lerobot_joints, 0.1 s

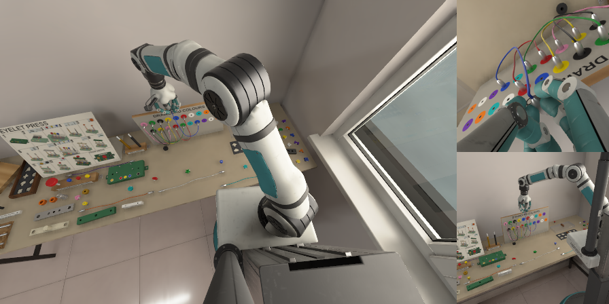R joints -41 34 76 -2 66 31, 554 412 298, 8 2 -100, 98 19 8, 24, tips 0 28 100, 15 -5 146, 11 12 146, -11 13 146, -15 -5 147. Torso joints 709. Base. Camera 6 183 837, 48 -4 -88, -8 -100 0
{"j1.pos": -40.6, "j2.pos": 33.7, "j3.pos": 75.8, "j4.pos": -2.5, "j5.pos": 66.2, "j6.pos": 30.7, "grip.pos": 15, "thumb_x.pos": 0.0, "thumb_y.pos": 28.1, "thumb_z.pos": 100.2, "index_x.pos": 15.3, "index_y.pos": -4.7, "index_z.pos": 146.4, "middle_x.pos": 10.7, "middle_y.pos": 12.2, "middle_z.pos": 146.3, "ring_x.pos": -10.5, "ring_y.pos": 12.6, "ring_z.pos": 146.3, "little_x.pos": -15.3, "little_y.pos": -4.8, "little_z.pos": 146.5, "t1.pos": 709.1, "forward.pos": 0.0, "left.pos": 0.0, "turn_left.pos": 0.0}

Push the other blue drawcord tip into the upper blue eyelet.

{"j1.pos": -39.3, "j2.pos": 38.8, "j3.pos": 68.9, "j4.pos": -1.1, "j5.pos": 70.0, "j6.pos": 28.8, "grip.pos": 6, "thumb_x.pos": 0.0, "thumb_y.pos": 27.9, "thumb_z.pos": 100.8, "index_x.pos": 15.6, "index_y.pos": -5.3, "index_z.pos": 147.0, "middle_x.pos": -2.4, "middle_y.pos": 11.0, "middle_z.pos": 141.4, "ring_x.pos": 2.6, "ring_y.pos": 11.4, "ring_z.pos": 141.3, "little_x.pos": -15.4, "little_y.pos": -4.9, "little_z.pos": 146.5, "t1.pos": 709.1, "forward.pos": 0.1, "left.pos": 0.0, "turn_left.pos": 0.0}
